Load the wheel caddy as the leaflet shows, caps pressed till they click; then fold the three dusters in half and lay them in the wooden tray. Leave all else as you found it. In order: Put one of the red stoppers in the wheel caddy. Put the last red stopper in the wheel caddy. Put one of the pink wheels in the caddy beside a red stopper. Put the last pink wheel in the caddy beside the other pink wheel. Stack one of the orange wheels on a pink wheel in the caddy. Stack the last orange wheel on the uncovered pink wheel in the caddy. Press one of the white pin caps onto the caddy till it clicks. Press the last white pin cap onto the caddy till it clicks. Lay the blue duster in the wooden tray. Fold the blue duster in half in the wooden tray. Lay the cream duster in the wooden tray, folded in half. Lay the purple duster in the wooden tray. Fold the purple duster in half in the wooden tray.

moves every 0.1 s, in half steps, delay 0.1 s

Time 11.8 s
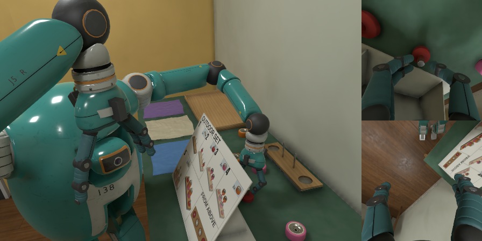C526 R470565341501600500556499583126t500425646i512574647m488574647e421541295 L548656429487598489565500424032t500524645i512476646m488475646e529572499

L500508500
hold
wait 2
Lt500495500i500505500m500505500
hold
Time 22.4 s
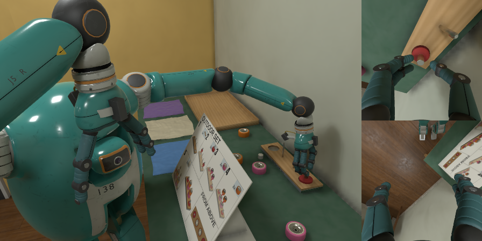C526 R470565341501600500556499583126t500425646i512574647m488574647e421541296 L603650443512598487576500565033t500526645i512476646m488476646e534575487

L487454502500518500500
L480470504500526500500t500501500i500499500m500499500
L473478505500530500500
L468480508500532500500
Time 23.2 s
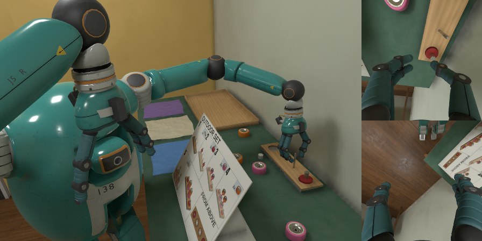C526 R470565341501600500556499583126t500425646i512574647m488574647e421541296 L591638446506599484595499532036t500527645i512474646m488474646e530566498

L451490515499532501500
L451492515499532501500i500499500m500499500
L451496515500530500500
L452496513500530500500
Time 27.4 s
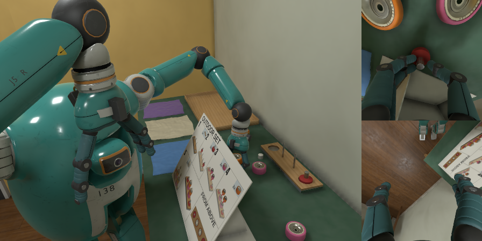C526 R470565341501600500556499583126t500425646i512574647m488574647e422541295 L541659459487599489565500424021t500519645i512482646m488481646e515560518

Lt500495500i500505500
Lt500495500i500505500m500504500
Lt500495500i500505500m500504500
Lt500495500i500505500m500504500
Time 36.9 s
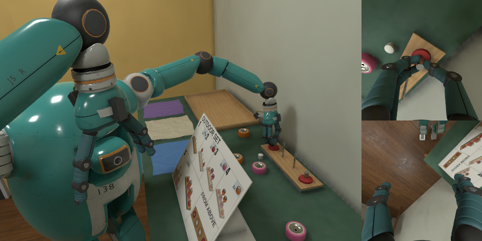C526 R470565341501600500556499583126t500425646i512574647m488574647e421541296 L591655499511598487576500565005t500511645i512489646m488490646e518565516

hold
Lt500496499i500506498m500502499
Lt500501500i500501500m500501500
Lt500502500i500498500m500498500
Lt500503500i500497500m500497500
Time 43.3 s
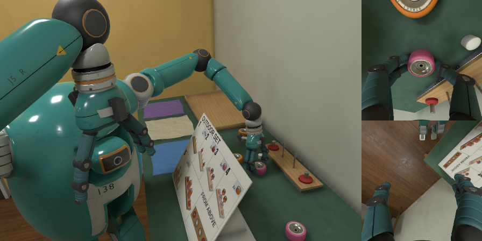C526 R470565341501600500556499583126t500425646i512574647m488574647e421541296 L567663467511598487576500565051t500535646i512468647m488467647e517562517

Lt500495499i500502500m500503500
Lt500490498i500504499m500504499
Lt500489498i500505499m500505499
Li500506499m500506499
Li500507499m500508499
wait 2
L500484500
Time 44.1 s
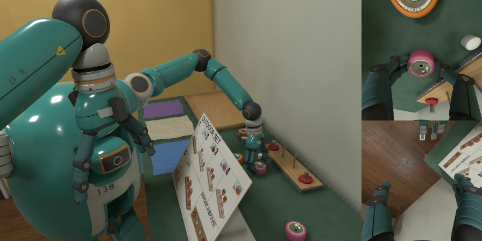C526 R470565341501600500556499583126t500425646i512574647m488574647e421541296 L567663467511598487576500565049t500533645i512468647m488467647e517562517

L500466500
L504446501
L506434503
L510430507
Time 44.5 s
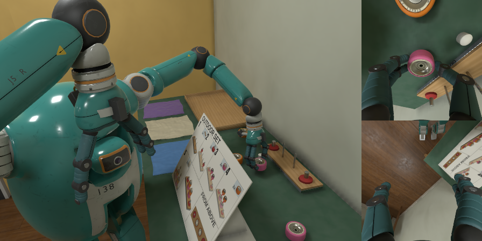C526 R470565341501600500556499583126t500425646i512574647m488574647e421541296 L567656467511598487576500565049t500533645i512468647m488467647e515559518

L519434509
L532440516
L545442522
L555446526
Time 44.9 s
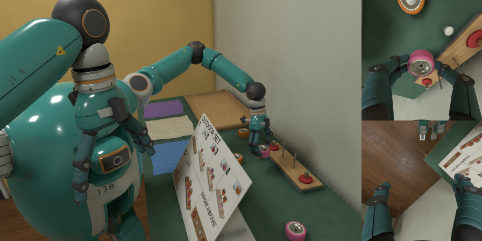C526 R470565341501600500556499583126t500425646i512574647m488574647e421541296 L571642469511598487576500565049t500533645i512468647m488467647e512554520

L559452527
L562458527
L561466529
L555476526e523508478
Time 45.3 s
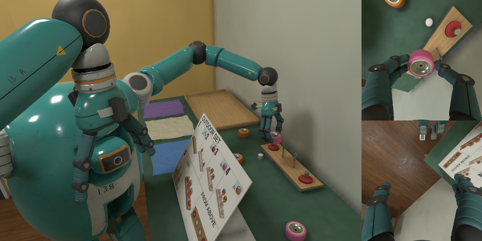C526 R470565341501600500556499583126t500425646i512574647m488574647e421541296 L583632475511598487576500565049t500533645i512468647m488467647e514555518

L546484523
L536488517
L525492512
L512498508
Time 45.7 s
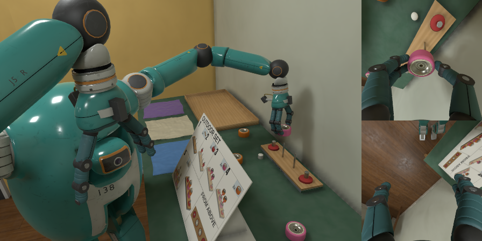C526 R470565341501600500556499583126t500425646i512574647m488574647e421541295 L594628480511598486576501565049t500533645i512468647m488467647e519557513

L503500503
L500500500501500499500
hold
hold
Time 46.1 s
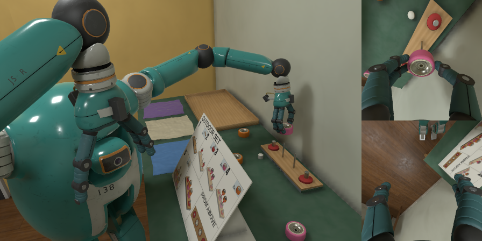C526 R470565341501600500556499583126t500425646i512574647m488574647e421541295 L595627481511598487576500565049t500533645i512468647m488467647e519558513

L500504500
L500512500
L500520500
L499526501
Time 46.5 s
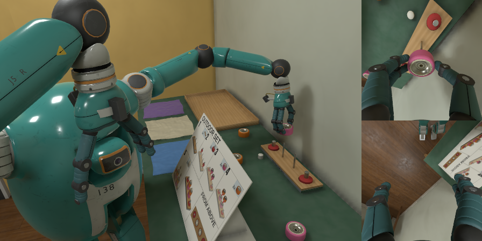C526 R470565341501600500556499583126t500425646i512574647m488574647e421541295 L595628481512598487576500565049t500533645i512468647m488467647e519558513

L499528501
L500528500
L500528500
L500528500
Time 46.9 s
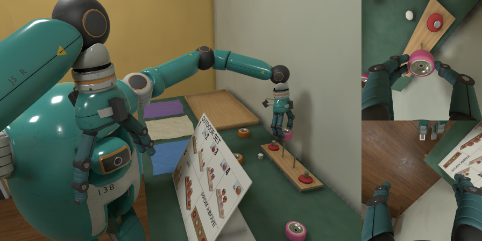C526 R470565341501600500556499583126t500425646i512574647m488574647e421541295 L595634481511598487576500565049t500533645i512468647m488467647e520560512

L500526500
L500522500
L500514500
L500508500
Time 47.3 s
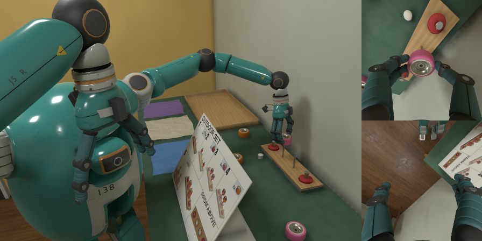C526 R470565341501600500556499583126t500425646i512574647m488574647e421541295 L595640481511598487576500565049t500533645i512468647m488467647e521562512

L500504500
hold
hold
L500502500
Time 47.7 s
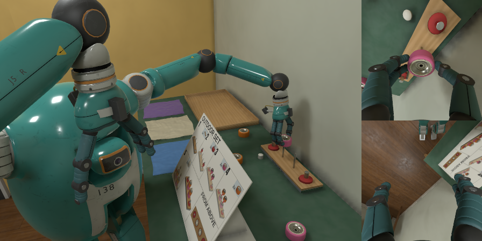C526 R470565341501600500556499583126t500425646i512574647m488574647e421541295 L595641481512598487576500565049t500533645i512468647m488467647e521562512

L501504501
L500508503
L500510503
L501512501
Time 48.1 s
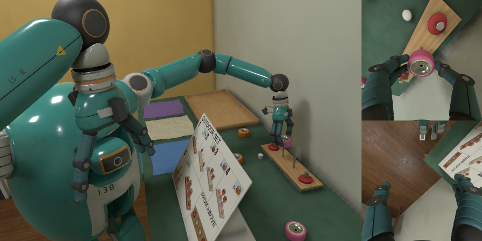C526 R470565341501600500556499583126t500425646i512574647m488574647e421541295 L595642481511598487576500565049t500533645i512468647m488467647e521563512

L501512501
L500510500
L500510500
L501512501
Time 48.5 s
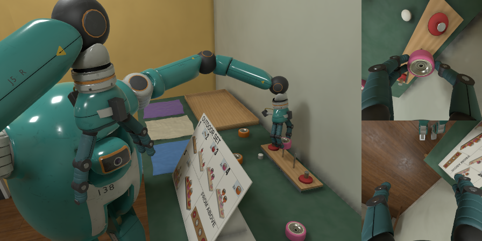C526 R470565341501600500556499583126t500425646i512574647m488574647e421541295 L595644481511598487576500565049t500533645i512468647m488467647e521564511

L501512501
L500510500
L500508500
L501506501
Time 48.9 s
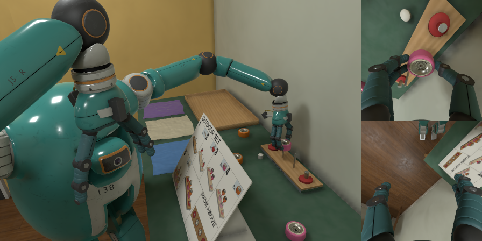C526 R470565341501600500556499583126t500425646i512574647m488574647e421541295 L595647481511598487576500565049t500533645i512468647m488467647e522565511

L501504501
hold
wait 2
L500504500
L500510500
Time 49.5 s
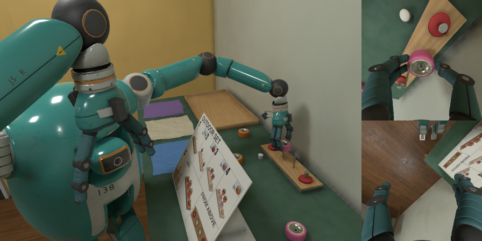C526 R470565341501600500556499583126t500425646i512574647m488574647e421541295 L595647481511598487576500565049t500533645i512468647m488467647e522565511

L500518500
L501522501
L501522501
L500522500
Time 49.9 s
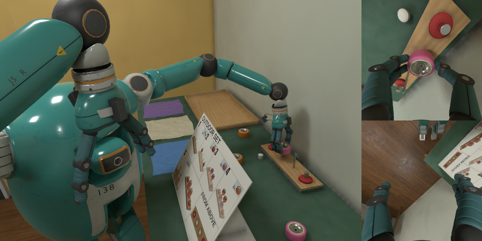C526 R470565341501600500556499583126t500425646i512574647m488574647e421541295 L595650481511598487576500565049t500533645i512468647m488467647e522566511

L500524500
L501524501
L501520501
L500518500
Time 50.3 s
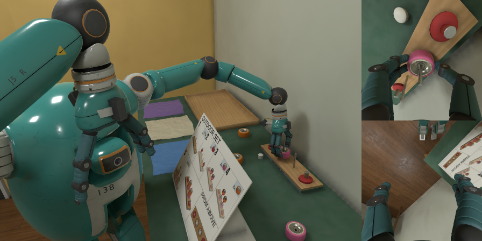C526 R470565341501600500556499583126t500425646i512574647m488574647e421541295 L595656481511598487576500565049t500533645i512468647m488467647e523569510

L500514500
L501508501
L500506500
hold
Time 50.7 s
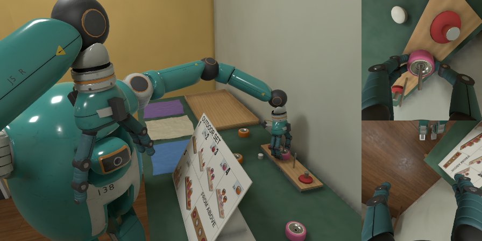C526 R470564341501600500556499583126t500425646i512574647m488574647e421541295 L595658481512598487576500565049t500533645i512468647m488467647e524570509

hold
Lt500496499i500504499m500504499
Lt500501500i500500501m500500501
Lt500502500i500498500m500498500
Lt500503500i500497500m500497500
Lt500504500i500496500m500496500
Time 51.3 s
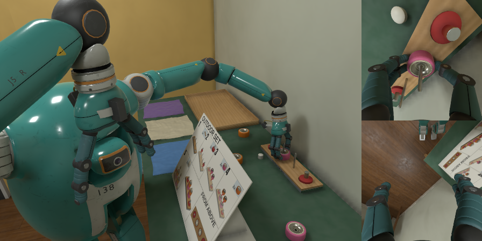C526 R470565341501600500556499583126t500425646i512574647m488574647e421541295 L595658481511598487576500565052t500535645i512466647m488465647e524570509

L500500500t500508500i500492500m500493500
Lt500509500i500488500m500492500
Li500489499
Li500495500
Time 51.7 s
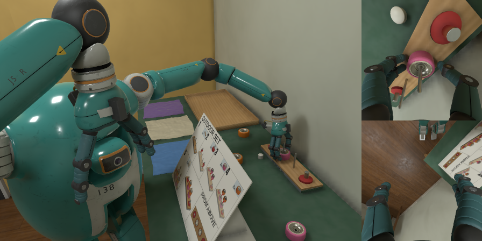C526 R470565341501600500556499583126t500425646i512574647m488574647e421541295 L595658481512598487576500565064t500541645i512460647m488460647e524570509

Li500499500
Li500502500
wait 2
L500480500
L500456500t500501500i500499500m500499500
L500430500
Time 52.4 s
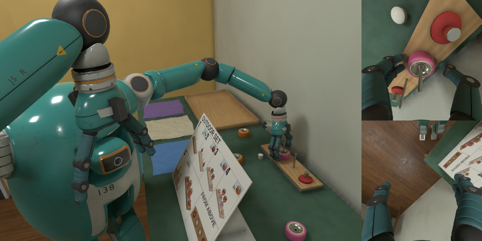C526 R470565341501600500556499583126t500425646i512574647m488574647e421541295 L595657481511598487576500565072t500545645i512456646m488456647e523570509

L500420500
L499434499
L495458490
L492476471
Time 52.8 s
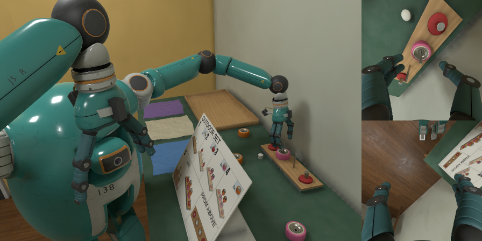C526 R470564341501600500556499583126t500425646i512574647m488574647e421541295 L595643481512598487576499565073t500545645i512455646m488456647e521563512

L487482452
L481486431
L477486416
L472490404e516496477
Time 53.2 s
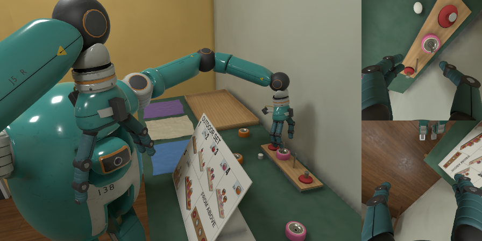C526 R470565341501600500556499583126t500425646i512574647m488574647e421541295 L592638471512598487576499565073t500545645i512455646m488456647e521561511

L470492397e519496471
L470492394
L471496395
L474496401499500501500
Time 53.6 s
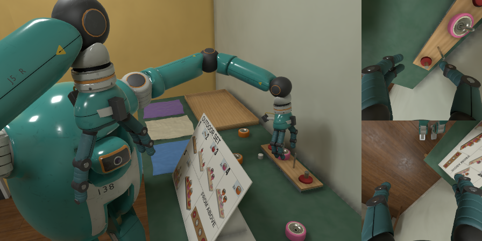C526 R470565341501600500556499583126t500425646i512574647m488574647e421541296 L586636450512598487576499565073t500545645i512455646m488456647e525561505

L478498406t500501500m500499500
L478502412
L478506417
L481512420
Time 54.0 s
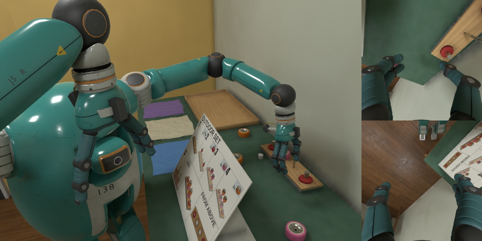C526 R470565341501600500556499583126t500425646i512574647m488574647e421541296 L582635432512598487576500565074t500546645i512455646m488455647e531564495

L482516421
L482520419
L482522419
L484526420
